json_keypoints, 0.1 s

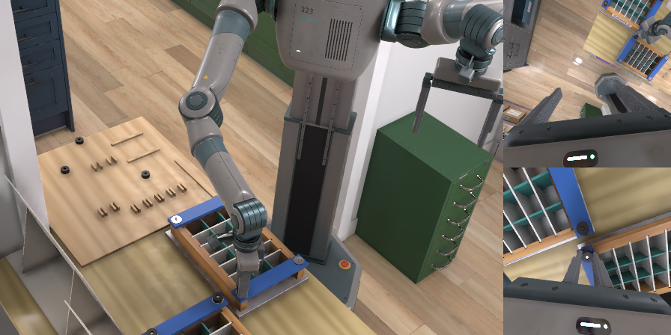R 730 -28 949, 0 0 -100, -90 -43 0, 25. L 576 360 1454, 0 0 -100, 0 -100 0, 128. Base. Camera 1837 225 2320, -74 -17 -65, -28 96 7
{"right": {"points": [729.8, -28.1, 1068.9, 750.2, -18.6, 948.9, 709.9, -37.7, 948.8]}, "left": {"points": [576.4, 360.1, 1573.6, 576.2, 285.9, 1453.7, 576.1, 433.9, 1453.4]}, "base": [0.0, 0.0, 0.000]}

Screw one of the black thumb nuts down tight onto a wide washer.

{"right": {"points": [730.3, -28.3, 1068.6, 748.1, -22.1, 948.6, 712.6, -34.9, 948.6]}, "left": {"points": [576.3, 360.1, 1573.6, 575.9, 285.9, 1453.8, 575.9, 433.9, 1453.5]}, "base": [0.0, -0.1, 0.000]}
